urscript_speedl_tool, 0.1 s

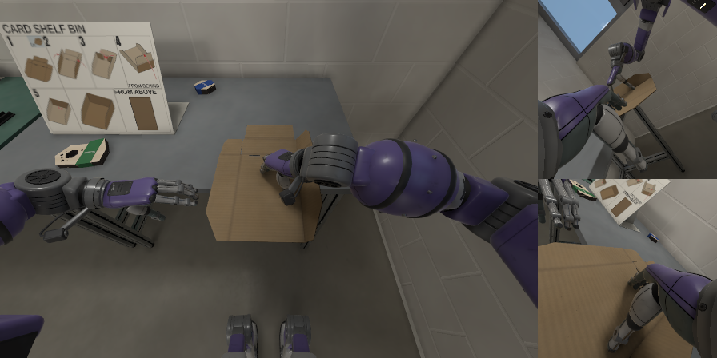R 20 402 265, -2 100 3, -57 -4 82, 96, tips 15 -13 123, 21 106 124, 4 106 125, -12 107 122. L -232 410 196, 50 86 9, -85 50 -15, 96, tips 16 12 123, 21 -106 124, 4 -106 125, -13 -107 122. Base. Head 0 55. Camera 1277, 0 82 58, 100 0 0

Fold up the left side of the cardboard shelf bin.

speedl(in_tool([0.000, 0.000, 0.000, 0.00, 0.00, 0.00]), a=5) # right
rq_move(0) # right
set_thumb([0.000, 0.011, 0.000]) # right
set_index([0.000, 0.000, 0.000]) # right
set_middle([0.000, 0.010, 0.000]) # right
set_ring([0.000, 0.000, 0.000]) # right
speedl(in_tool([0.000, 0.090, 0.154, -0.04, 0.01, 0.04]), a=5) # left
rq_move(1) # left
set_thumb([0.000, 0.000, 0.000]) # left
set_index([0.000, 0.000, 0.000]) # left
set_middle([0.000, 0.000, 0.000]) # left
set_ring([0.000, 0.000, 0.000]) # left
set_base([0.000, 0.000, 0.00])
set_head([0.00, 0.00])
